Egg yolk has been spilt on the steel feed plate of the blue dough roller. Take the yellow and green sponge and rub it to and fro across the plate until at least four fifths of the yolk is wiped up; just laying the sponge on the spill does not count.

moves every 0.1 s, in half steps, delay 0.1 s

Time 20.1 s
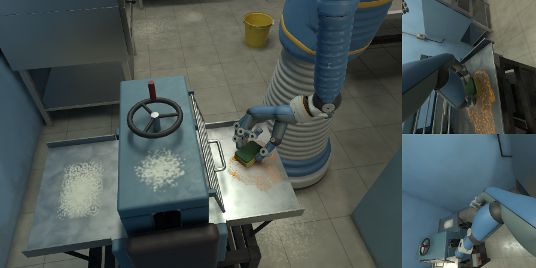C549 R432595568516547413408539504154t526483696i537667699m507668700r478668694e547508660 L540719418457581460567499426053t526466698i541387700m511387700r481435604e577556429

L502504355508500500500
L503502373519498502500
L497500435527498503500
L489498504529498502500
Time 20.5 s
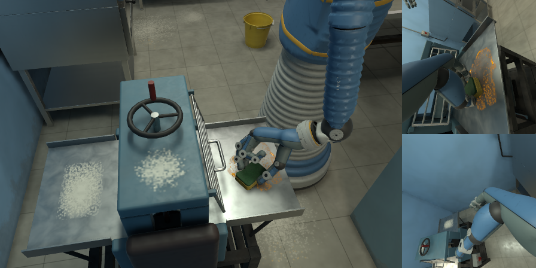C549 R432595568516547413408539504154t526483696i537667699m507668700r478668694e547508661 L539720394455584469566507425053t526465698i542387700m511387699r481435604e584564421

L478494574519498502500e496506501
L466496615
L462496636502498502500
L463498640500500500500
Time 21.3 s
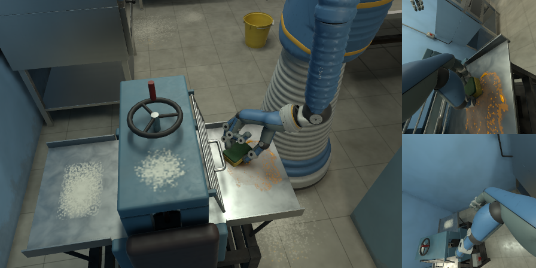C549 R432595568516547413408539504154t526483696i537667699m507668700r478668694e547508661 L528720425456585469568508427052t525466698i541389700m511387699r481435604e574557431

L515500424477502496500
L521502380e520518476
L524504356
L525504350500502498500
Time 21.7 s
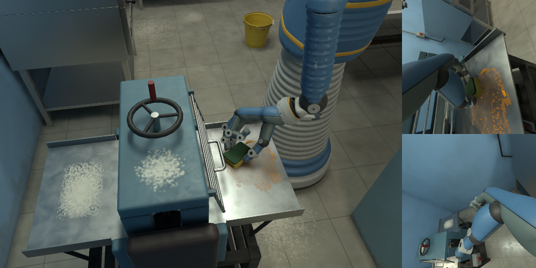C549 R432595568516547413408539504154t526483696i537667699m507668700r478668694e547508661 L529719417457581460567499426053t526466698i541386700m511387700r481435604e574556432

L524504356510500500500
L522502375521498502500
L521500433525498501500
L518498498523498502500
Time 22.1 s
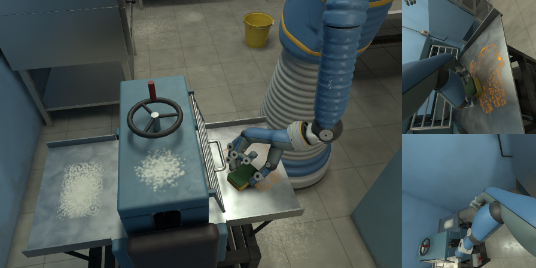C549 R432595568516547413408539504154t526483696i537667699m507668700r478668694e547508661 L533720393455584469566507425053t526465698i542386700m511387699r481435604e583564422

L514496560513498502500
L511496598
L512496620
L511496626
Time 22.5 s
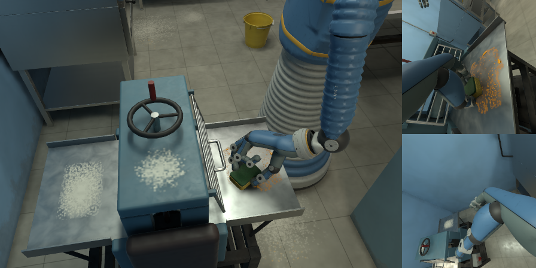C549 R432595568516547413408539504154t526483696i537667699m507668700r478668694e547508661 L534720399455586475566514426052t524465698i542387700m511387699r481435604e584563422

L511496626502500500500e485486515
L510498620
L506498613496502499500
L507500596487502496500
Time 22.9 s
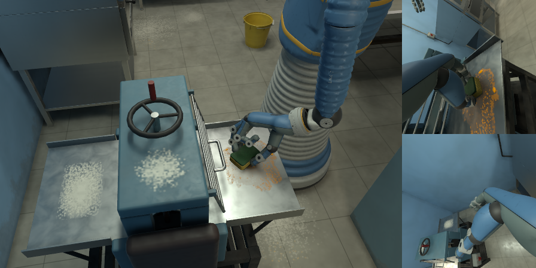C549 R432595568516547413408539504154t526483696i537667699m507668700r478668694e547508661 L536720420455585474567513427052t525465698i542387700m511387699r481435604e581559425

L514498548479502496500
L524498489479502496500
L534500434485504497500
L541502398
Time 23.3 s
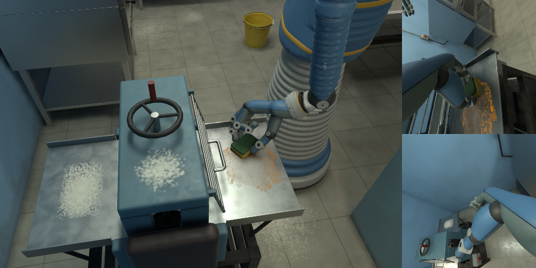C549 R432595568516547413408539504154t526483696i537667699m507668700r478668694e547508661 L538719429457582463567503426053t526465698i541387700m511387700r481435604e577556429

L547502376
L549502368
L549502368
L546502373
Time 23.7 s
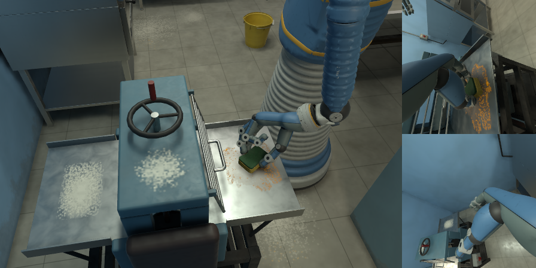C549 R433595567516547413408539504154t526483696i537667699m507668700r478668694e547508661 L545720410456582465566503425053t526465698i541386700m511387700r481435604e583559423

L544502381504496499500
L538496395510496500500e538534466
L529470423e529506480
L518438458504498499500
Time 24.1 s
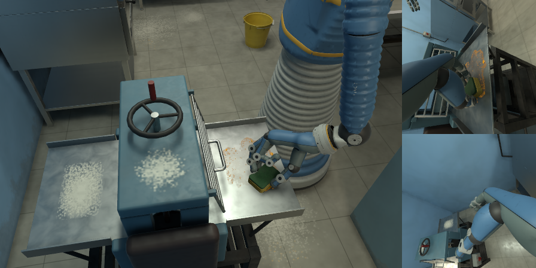C549 R432595568516547413408539504154t526483696i537667699m507668700r478668694e547508661 L550720393455584468566506425053t526465698i542387700m511387699r481435604e588563419

L505410503
L497398535
L493394555
L493398556
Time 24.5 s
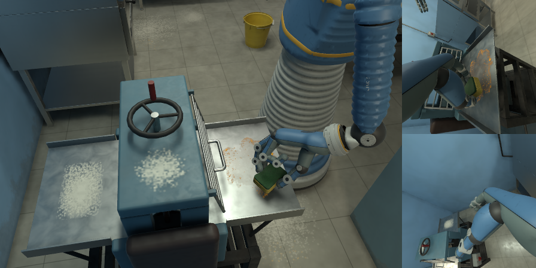C549 R432595568516547413408539504154t526483696i537667699m507668700r478668694e547508661 L552707391456584469566508426052t526465698i542387700m511387700r481435604e588549424

L494408550
L496426542
L499450527
hold
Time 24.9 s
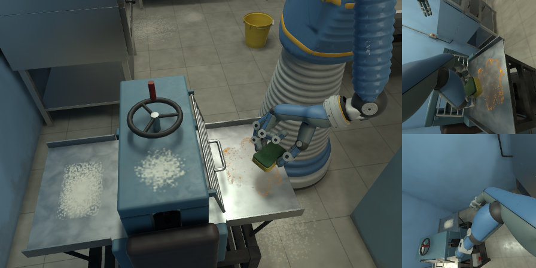C549 R432595568517547413408539503154t526483696i537667699m507668700r478668694e547508661 L551692399456584468567507426052t526465698i542387700m511387700r481435604e586537432

hold
hold
hold
hold
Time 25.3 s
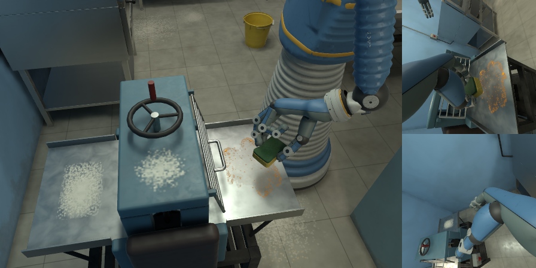C549 R432595567516547413408539504154t526483696i537667699m507668700r478668694e547508661 L551691400456584469567507426052t526465698i542387700m511387700r481435604e586536432

L509514486
L516534470
L527556452
L531568443e523580442
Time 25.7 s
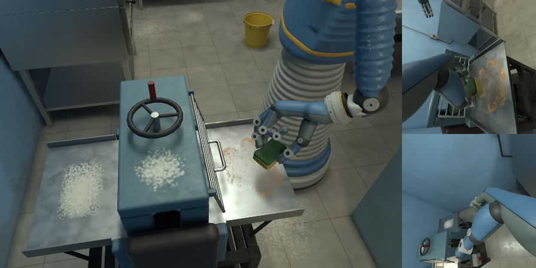C549 R432595568516547413408539504154t526483696i537667699m507668700r478668694e547508661 L551693398456584469567507426052t526465698i542387700m511387700r481435604e586539430

L535572438
L535572440
L531572449
L525572462
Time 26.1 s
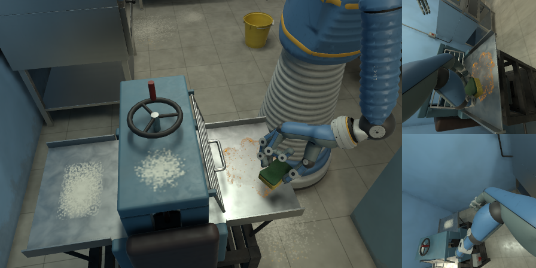C549 R432595567516547413408539504154t526483696i537667699m507668700r478668694e547508661 L557707386456585470566508425052t526465698i542387700m511387700r481435604e592555419

L516566480
L508556500
L500534529504498501500
L495512558511498502500
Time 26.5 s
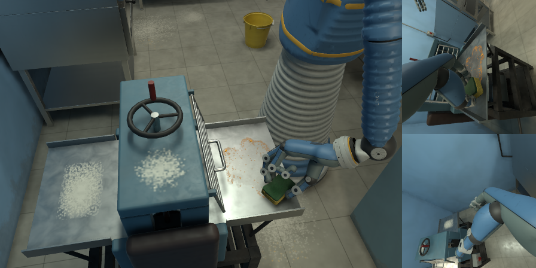C549 R432595568516547413408539504154t526483696i537667699m507668700r478668694e547508661 L559719383456584470566508426052t526465698i542387700m511387700r481435604e594565414

L491498586511498502500e491496506
L487496607e482484514
L482498622e475478519
L481496630502502500500e475482519
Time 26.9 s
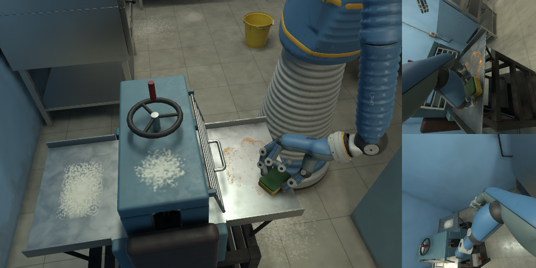C549 R432595568516547413408539504154t526483696i537667699m507668700r478668694e547508661 L558720394455585473567512427052t525465698i542388700m511387699r481435604e594564415

L482496636
L482496636
L483496632
L484496624
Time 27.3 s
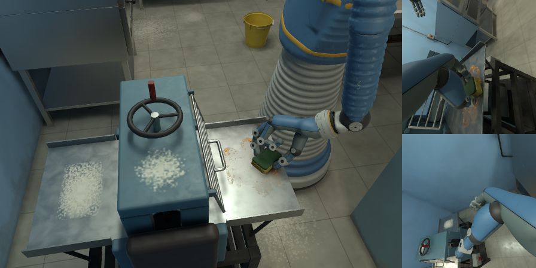C549 R432595568516547413408539504154t526483696i537667699m507668700r478668694e547508661 L554720416455585472567512427052t525465698i542388700m511387699r481435604e590559419

L486498613498502498500
L487498596489502498500
L495498546483502497500
L502498487483502497500
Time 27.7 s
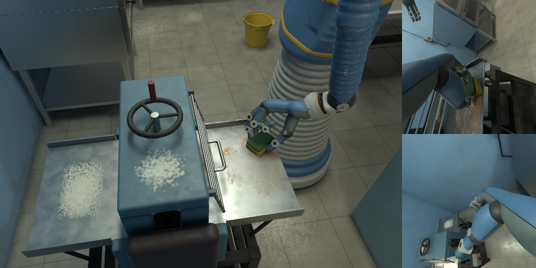C549 R432595568516547413408539504154t526483696i537667699m507668700r478668694e547508661 L551720435456584469568509427052t525465698i542388700m511387699r481435604e585559422

L509498433487504498500
L512500398
L516502374e527502480
L516502364
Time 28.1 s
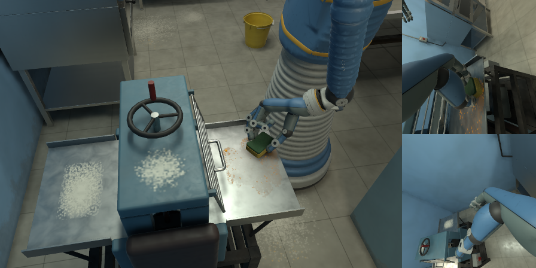C549 R432595568516547413408539504154t526483696i537667699m507668700r478668694e547508661 L552719429456582463567502425053t526465698i542387700m511387700r481435604e583558424

L515502358498498498500
L515502358
L516502364
L517502370
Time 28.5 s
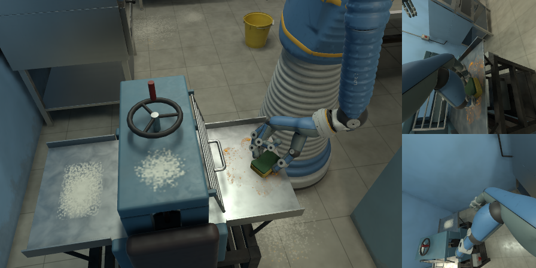C549 R433595568516547413408539504154t526483696i537667699m507668700r478668694e547508661 L553720407455583466566504425053t526465698i541386700m511387700r481435604e588559420

L515502381502498500500
L512500398508496500500
L504500450515496501500
L491498508515496501500e507514493
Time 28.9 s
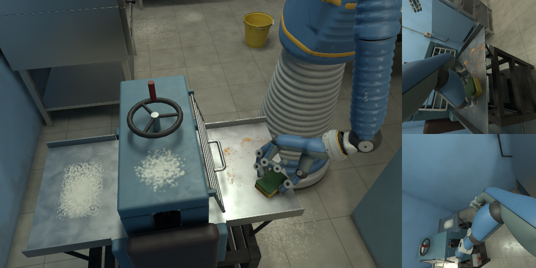C549 R432595568516547413408539504154t526483696i537667699m507668700r478668694e547508661 L555720388455584469566507425053t526465698i542386700m511387699r481435604e592564416

L478496564508498500500
L469494598504498501500
L463496620
L462496628
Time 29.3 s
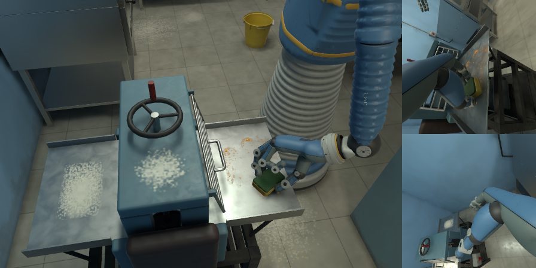C549 R433595568516547413408539504154t526483696i537667699m507668700r478668694e547508661 L552720393455585474566513426053t524466698i542388700m511387699r481435604e592564416

L459496633
L463496632502502500500e465486527
L464496627e466492525
L465496621e466496525
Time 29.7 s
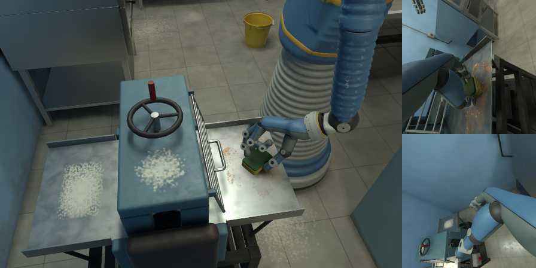C549 R432595568516547413408539504154t526483696i537667699m507668700r478668694e547508661 L545720415456585472568512427053t525466698i542388700m511387699r481435604e586559421

L465498611496502501500
L470498596489502498500
L482498544483504497500
L495498487481504498500
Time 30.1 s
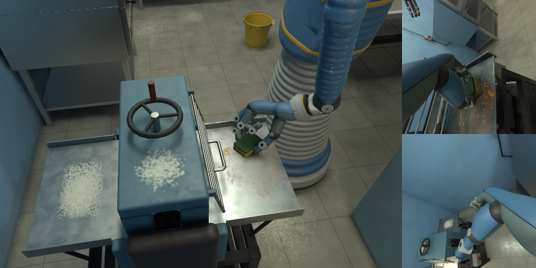C549 R432595568516547413408539504154t526483696i537667699m507668700r478668694e547508661 L539720433456584470568509427053t525466698i542388700m511387699r481435604e580557426

L506500429
L507502394494502499500
L511502371
L511502363e526514475
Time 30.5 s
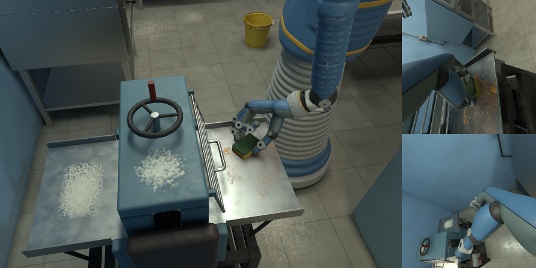C549 R432595568516547413408539504154t526483696i537667699m507668700r478668694e547508661 L538719427456582464567503425053t526466698i541387700m511387700r481435604e579556428

L510502357e527520472
R501498506 L511502359
L511502361
L513502369
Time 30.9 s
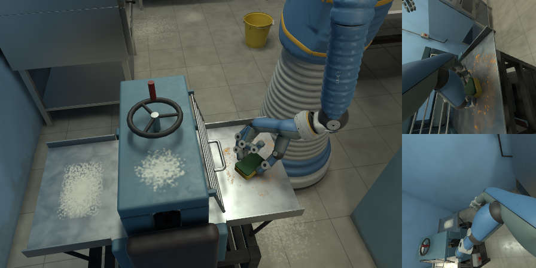C549 R432595568516547413408539504154t526483696i537667699m507668700r478668694e547508661 L539720405456583466566504425053t526465698i541386700m511387699r481435604e584558423

L513502379502496500500
L510500396508496500500
L504500448515496501500
L493498507515498501500
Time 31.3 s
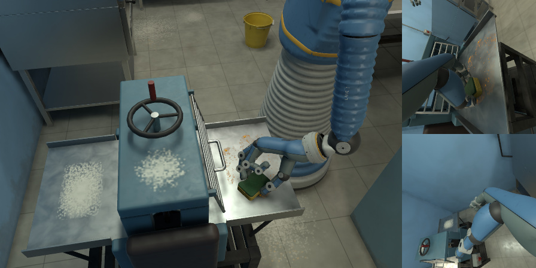C549 R432595568516547413408539504154t526483696i537667699m507668700r478668694e547508661 L540720386455584469566507425053t526465698i542386700m511387699r481435604e588565419

L484496564509498502500
L475494601504498501500e481482516
L471496620
L469496629
